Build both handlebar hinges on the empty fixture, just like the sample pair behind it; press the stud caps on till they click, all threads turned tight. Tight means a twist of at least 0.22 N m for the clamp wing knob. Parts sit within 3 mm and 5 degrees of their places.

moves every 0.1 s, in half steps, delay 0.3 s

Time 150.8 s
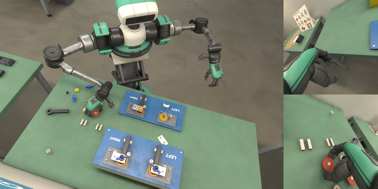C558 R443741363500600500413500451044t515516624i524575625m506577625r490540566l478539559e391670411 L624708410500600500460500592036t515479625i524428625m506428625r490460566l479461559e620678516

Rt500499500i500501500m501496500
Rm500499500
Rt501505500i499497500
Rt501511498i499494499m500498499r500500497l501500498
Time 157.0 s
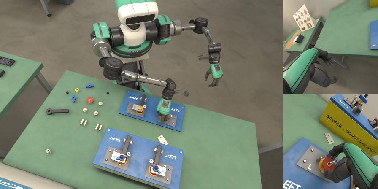C558 R552733358505600500473501404037t515519624i524571626m506572625r490543556l478542551e473667394 L624708410500600500460500592036t515479625i524428625m506428625r490460566l479461559e620678516

R500510500
R499510498
R498508501
R498508501
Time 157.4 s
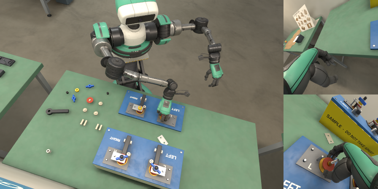C558 R552735358501600498473498404037t515519624i524571626m506572625r490543556l478542551e476667395 L624708410500600500460500592036t515479625i524428625m506428625r490460566l479461559e620678516

R500508500
R500506500
hold
hold
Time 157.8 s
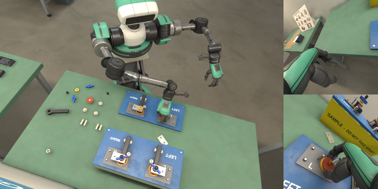C558 R552737358501600498473498404037t515519624i524571626m506572625r490543556l478542551e476668394 L624708410500600500460500592036t515479625i524428625m506428625r490460566l479461559e620678516

Rt500506499i499496499m500498499
Rt499500500i500499500m500499500
Rt500499500i500501500m500501500
Rt500499500i500502500m500502500
Rt501499500i500503500m500503500
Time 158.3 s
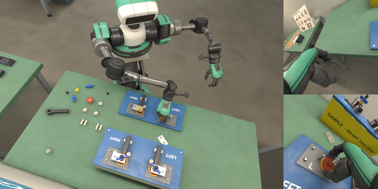C558 R552737358501600498473498404038t515519624i524571625m506572624r490543556l478542551e476668394 L624708410500600500460500592036t515479625i524428625m506428625r490460566l479461559e620678516

Rt500498500i500503500m500504501
Rt500493500i500508500m500509501r500498504l501498502
Rt500494500l501497503
Rt500497500m500504500r500498507l500498505
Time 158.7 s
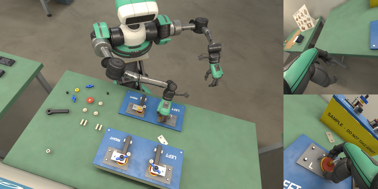C558 R552737359501600498473498404042t515517624i524574626m507574624r490543556l478542551e476668394 L624708410500600500460500592036t515479625i524428625m506428625r490460566l479461559e620678516

Rt500501500
Rt500501500r500500504
R500498500i499500500r500500502l501500502
R500496500r500500502
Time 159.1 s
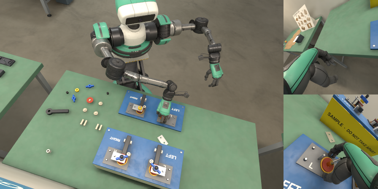C558 R552737358501600498473498404055t515511624i524581626m507581625r490540562l478539555e476668394 L624708410500600500460500592036t515479625i524428625m506428625r490460566l479461559e620678516

R500492500r500500502l501500502
R500484500l500500502
R500470500
R498454501
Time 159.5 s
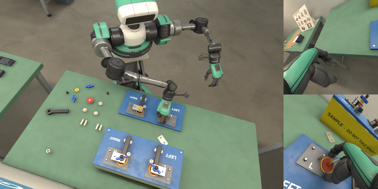C558 R552737358501600498473498404054t515512624i523581626m507581625r490540565l479539558e476668395 L624708410500600500460500592036t515479625i524428625m506428625r490460566l479461559e620678516

R498438501
R474434499500502500500
R432444495500506500500
R395464491502510499500
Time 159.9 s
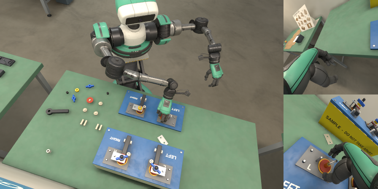C558 R552730358501600498473498404054t515512624i523581626m507581625r490540566l479539559e475664395 L624708410500600500460500592036t515479625i524428625m506428625r490460566l479461559e620678516

R377484489502512499500
R372498487501512502500e386480486
R373504489501510502500e389486493
R373506489503510501500e386494503
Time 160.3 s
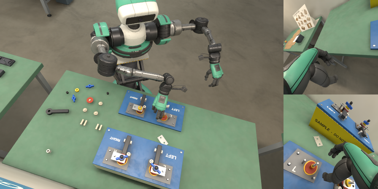C558 R537719357501600498468499405054t515512624i523581626m507581625r490540566l479539559e457657391 L624708410499600500460500592036t515479625i524428625m506428625r490460566l479461559e620678516

R371506489503510501500
R371506489501512502500
R371506489501512502500
R372506487503510501500
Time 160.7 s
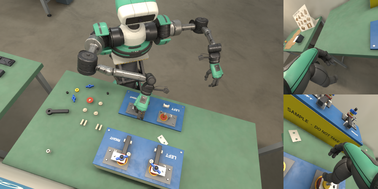C558 R511720355501600498461499408054t515512624i523581626m507581625r490540566l479539559e433656391 L624708410499600500460500592036t515479625i524428625m506428625r490460566l479461559e620678516

R373506484503510501500
R375504479501510502500
R377506472501512502500e412524551
R380506462501512502500e427524550
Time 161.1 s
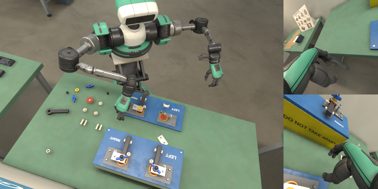C558 R484721353501600499454499411054t515512624i523581626m507581625r490540566l479539559e410659398 L624708410500600500460500592036t515479625i524428625m506428625r490460566l479461559e620678516

R383504453501510502500e439524548
R386504443501510502500e451524541
R390504436500512500500e463520534
R395504432500512500500
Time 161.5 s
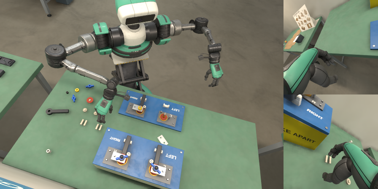C558 R458722347501600499447499415054t515512624i523581626m507581625r490540566l479539559e394664409 L624708410500600500460500592036t515479625i524428625m506428625r490460566l479461559e620678516

R396504429501510502500
R395504427499510503500
R396504429498510501500
R396504429498510501500
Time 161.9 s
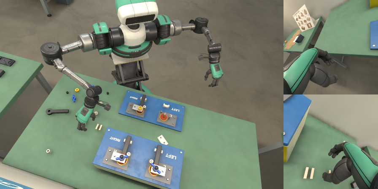C558 R435723333501600500441500419054t515512624i523581626m507581625r490540566l479539559e388668414 L624708410500600500460500592036t515479625i524428625m506428625r490460566l479461559e620678516

R395504427500512500500
R397506427500512500500e522492477
R398508428498510501500e529490468
R409516435496510501500
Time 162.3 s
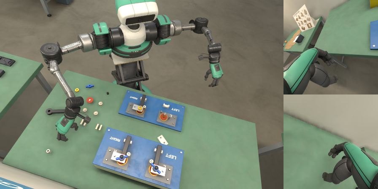C558 R412725319500600501435500424054t515512624i523581626m507581625r490540566l479539559e389669413 L624708410500600500460500592036t515479625i524428625m506428625r490460566l479461559e620678516

R426528448498508501500
R455532463498506501500
R481526483
R498516494
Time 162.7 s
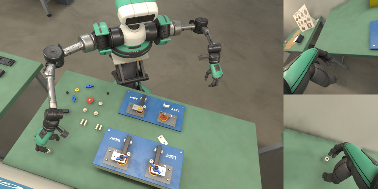C558 R391728305500600501430501429054t515512624i523581626m507581625r490540566l479539559e395669406 L624708410500600500460500592036t515479625i524428625m506428625r490460566l479461559e620678516

hold
hold
hold
hold
